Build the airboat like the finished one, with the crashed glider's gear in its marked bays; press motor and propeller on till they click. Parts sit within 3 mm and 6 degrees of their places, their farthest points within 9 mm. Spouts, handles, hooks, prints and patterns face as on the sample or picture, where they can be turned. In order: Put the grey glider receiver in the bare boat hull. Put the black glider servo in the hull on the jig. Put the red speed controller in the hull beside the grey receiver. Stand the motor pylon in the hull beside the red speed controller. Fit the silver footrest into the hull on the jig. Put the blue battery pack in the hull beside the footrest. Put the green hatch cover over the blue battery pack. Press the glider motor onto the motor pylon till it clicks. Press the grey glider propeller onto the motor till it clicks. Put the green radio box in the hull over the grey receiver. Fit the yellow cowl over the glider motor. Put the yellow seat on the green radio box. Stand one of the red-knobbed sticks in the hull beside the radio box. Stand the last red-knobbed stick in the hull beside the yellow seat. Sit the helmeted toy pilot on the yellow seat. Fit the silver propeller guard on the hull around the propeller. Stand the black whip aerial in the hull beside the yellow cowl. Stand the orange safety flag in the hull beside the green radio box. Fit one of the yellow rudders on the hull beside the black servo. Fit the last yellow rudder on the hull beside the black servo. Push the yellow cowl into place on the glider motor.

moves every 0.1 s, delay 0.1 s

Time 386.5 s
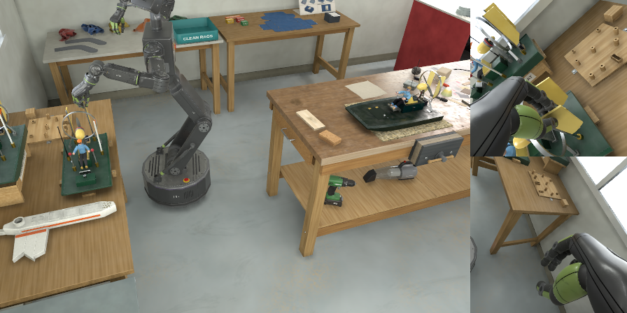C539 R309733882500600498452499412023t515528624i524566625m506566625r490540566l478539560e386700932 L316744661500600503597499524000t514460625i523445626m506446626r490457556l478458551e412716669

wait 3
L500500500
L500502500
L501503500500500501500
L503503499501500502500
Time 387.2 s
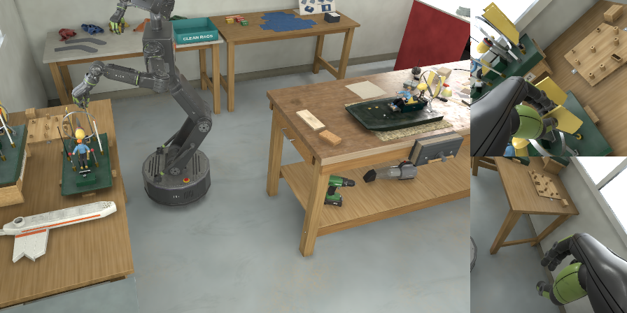C539 R309733882500600498452499412023t515528624i524566625m506566625r490540566l478539560e386700932 L316745661500600503597499524000t514460625i523445626m506446626r490457556l478458551e412716669

L504503498501500502500
L504503498501500502500
L504504498501500502500
L503504499501500502500
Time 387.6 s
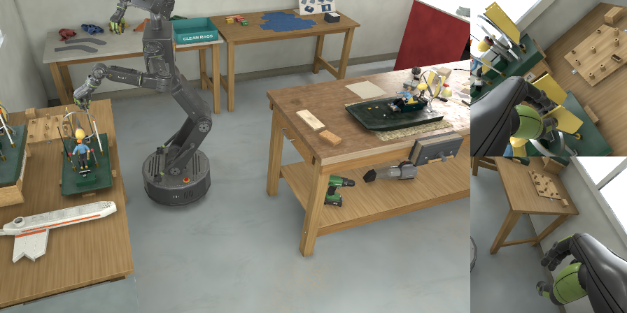C539 R309733882500600498452499412023t515528624i524566625m506566625r490540566l478539560e386700932 L317746660497600504597502524000t514460625i523445626m506446626r490457556l478458551e415716670

L501504500
L500504500
L499505500
L499505500
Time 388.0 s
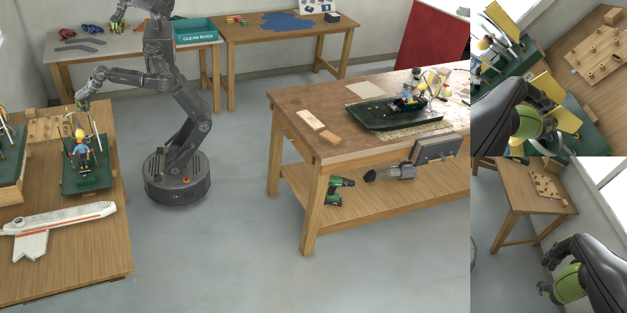C539 R309733882500600498452499412023t515528624i524566625m506566625r490540566l478539560e386700932 L318749660496600505597503524000t514460625i523445626m506446626r490457556l478458551e417716671

L500504501
L500503501i499506497m500506497
hold
L500499500
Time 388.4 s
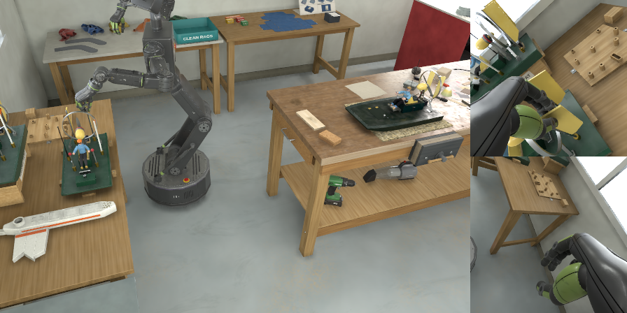C539 R309733882500600498452499412023t515528624i524566625m506566625r490540566l478539560e386700932 L318750660495600505597503524000t514460625i523445625m507447625r490457556l478458551e417716671

hold
hold
hold
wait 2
L499499501500499500500
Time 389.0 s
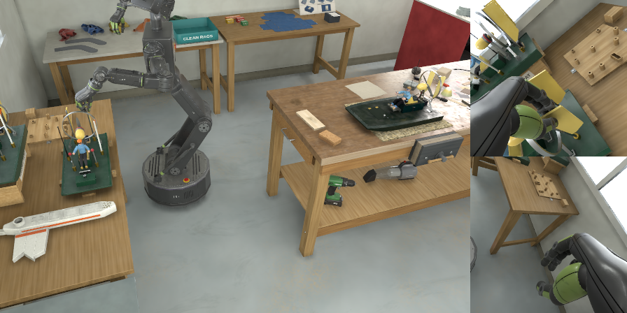C539 R309733882500600498452499412023t515528624i524566625m506566625r490540566l478539560e386700932 L318750660496600505597503524000t514460625i524445625m507446626r490457556l478458551e417716671

L499499502500498500500
L499499503500498500500
L499500503t500491497i499504499m499504498
L499500502500499500500t500497499i500501500m500501500
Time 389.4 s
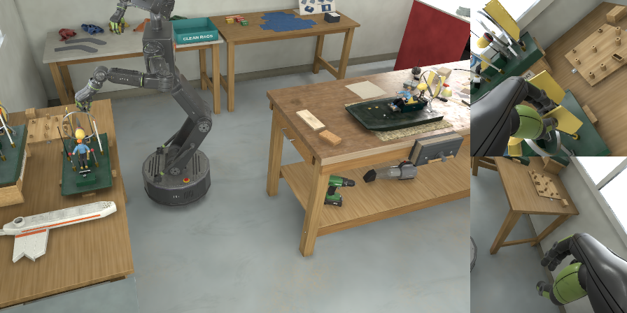C539 R309733882500600498452499412023t515528624i524566625m506566625r490540566l478539560e386700932 L318750661496600505596503526000t514460625i524445625m507446626r490457556l478458551e417716671

L500499501t500501500i500499500m500499500
Lt500503500i500497500m500497500
Lt500505500i500495500m500495500
Lt500507500i500493500m500494500r500500503l500502504
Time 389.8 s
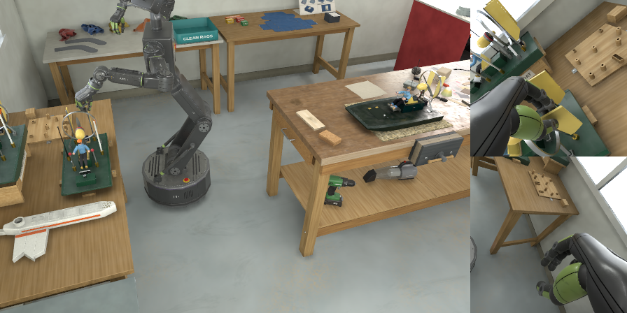C539 R309733882500600498452499412023t515528624i524566625m506566625r490540566l478539560e386700932 L318750661496600505596503527004t514463625i524443625m507444626r490457556l478458551e417716671

Lt500504500i500497500r500501503l500501503
Lr500502507l501502506
Li500501500r500501503l501501503
Lr500500502l500500503
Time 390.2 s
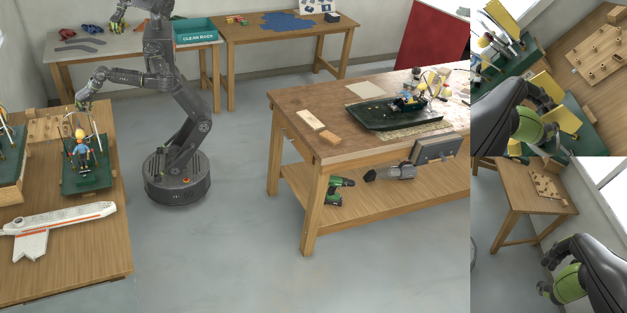C539 R309733882500600498452499412023t515528624i524566625m506566625r490540566l478539560e386700932 L318750661496600505596503527014t514468625i524439625m507439626r490459561l478460556e417716671

Lr500500502l500500502
Lm500501499l501501502
Lr500500502l501501502
L500498500r500500502
L500489500
L500479499t501505499i500495500m500494500r500500502
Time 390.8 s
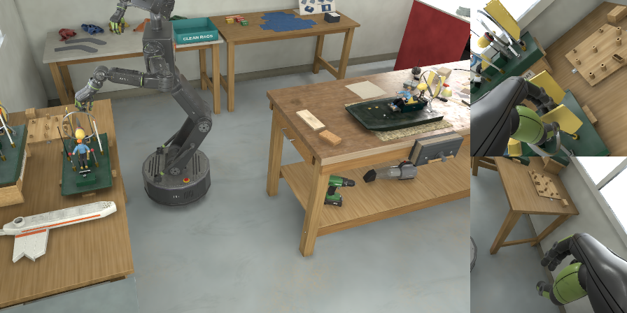C539 R309733882500600498452499412023t515528624i524566625m506566625r490540566l478539560e386700932 L318749661496600505596503527013t514468625i524439625m507440625r490459565l479461559e417716671

L501471495t501517499i500483500m500482500r500501501
L501469488t500519500i500481500m500480501
L500477468500499499500i500486500
L497490450500498498500
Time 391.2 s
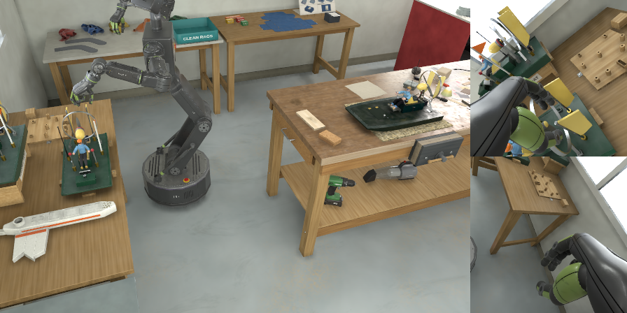C539 R309733882500600498452498412023t515528624i524566625m506566625r490540566l478539560e386700932 L318737654496600505596503527050t515485625i524421626m507420626r490460566l479461559e413715670

L495506442500498498500
L495518444500498499500
L496529454499498499500
L498536467498498499500
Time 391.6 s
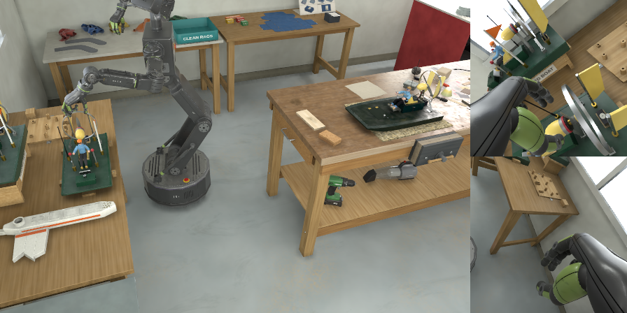C539 R309733882500600498452499412023t515528624i524566625m506566625r490540566l478539560e386700932 L316741633498600506595501530054t515487625i524419626m507418626r490460566l479461559e406715668

L500534483
L501525493499499500500
L501513499
L500504501
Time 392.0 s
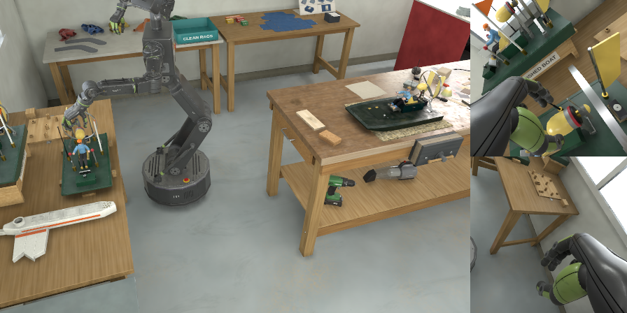C539 R309733882500600498452499412023t515528624i524566625m506566625r490540566l478539560e386700932 L316754626498600505595500531054t515487625i524419626m507418626r490460566l479461559e404715668

hold
hold
L500505501
L500511501500499500500
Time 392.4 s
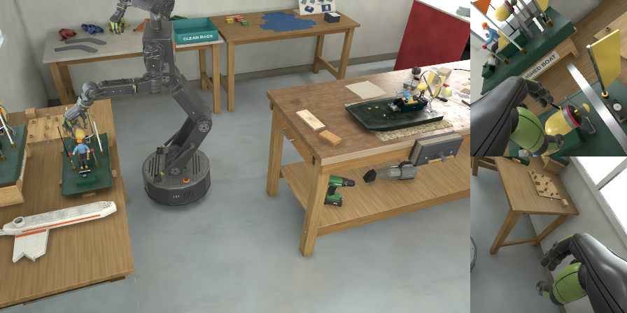C539 R309733882500600498452499412023t515528624i524566625m506566625r490540566l478539560e386700932 L316755626498600504595500531054t515487625i524419626m507418626r490460566l479461559e404715668

L500514501
L500514501t500493500i500505500m500506500
L500512502
L499509502t500493500i500505500m500506500
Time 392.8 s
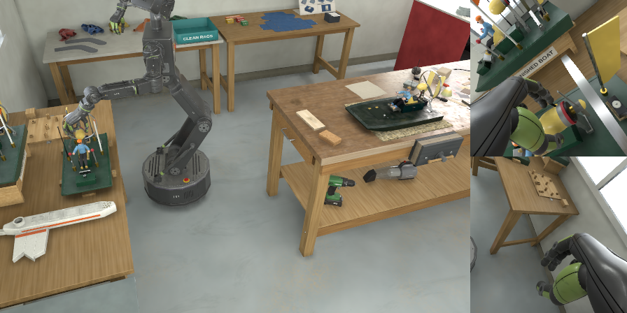C539 R309733882500600498452499412023t515528624i524566625m506566625r490540566l478539560e386700932 L316762626498600504595500532045t515483625i524423626m507423626r490460566l479461559e405715668

Lt500495500i500505500m500506500
Lt500496500i500506500m500506500
Lt500495500i500506500m500506500
Lt500500499i500506500m500501500
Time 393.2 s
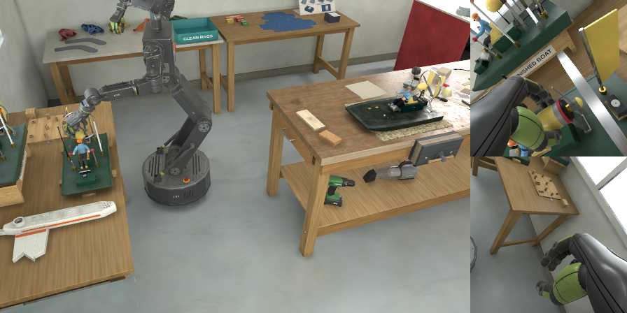C539 R309733882500600498452499412023t515528624i524566625m506566625r490540566l478539560e386700932 L315763626498600504595500532036t515480625i524428626m507428626r490460566l479461559e405715668

Lt501495499i500502500m499503499
Lt501490498i500502499m499505498r500499498l500499498
Lt501488498i499503499r500500497l501500497
Li499504499m500505498l501500497
Lr500500497l501500497
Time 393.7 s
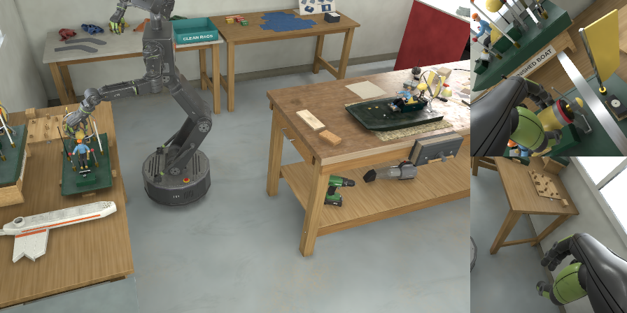C539 R309733882500600498452499412023t515528624i524566625m506566625r490540566l478539560e386700932 L315763626498600504595500532035t515479624i524429626m506429626r490459564l479461558e405715668

L500499503497500500500m500506498r500500497
L499498506495500499500r500500497l500500498
L499498508495500499500r500500497l500500498
L498498506495500499500
